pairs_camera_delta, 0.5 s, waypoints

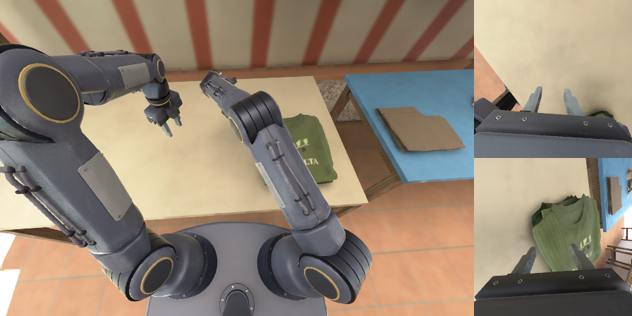R 58 -156 783, 63 39 67, 77 -19 -61, 70. L -222 -105 661, 2 52 85, 46 -76 46, 44. Base. Camera 733, 0 -52 -86

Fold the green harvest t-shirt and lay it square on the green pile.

R: position x=-24 y=+9 z=+29 rotation rx=-5.9 ry=+0.7 rz=-11.0 | L: position x=-11 y=-1 z=+0 rotation rx=+0.3 ry=+1.6 rz=+4.2 | base forward=+0 left=+0 turn_left=+0.0
